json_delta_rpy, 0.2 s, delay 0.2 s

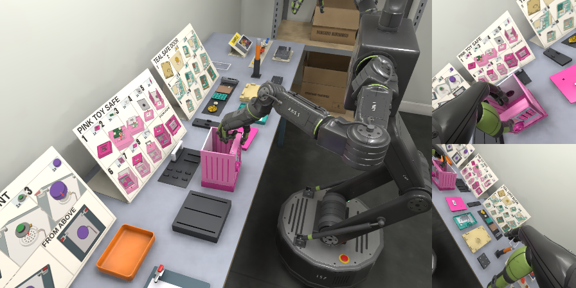R 300 -305 384, 1 0 -100, 92 39 1, 96, tips 15 -12 123, 21 106 124, 4 106 125, -13 107 122, -28 104 102. L 418 370 173, 1 0 -100, -100 -8 -1, 37, tips 15 -20 125, 24 -73 126, 7 -73 126, -10 -41 66, -22 -40 59. Base. Camera 187 1210 880, 25 -73 -64, -95 -32 -1

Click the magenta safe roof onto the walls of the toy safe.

{"left": {"position": {"x": 7.6, "y": -41.8, "z": 5.2}, "rotation": {"roll": 0.2, "pitch": 0.1, "yaw": -2.0}}}
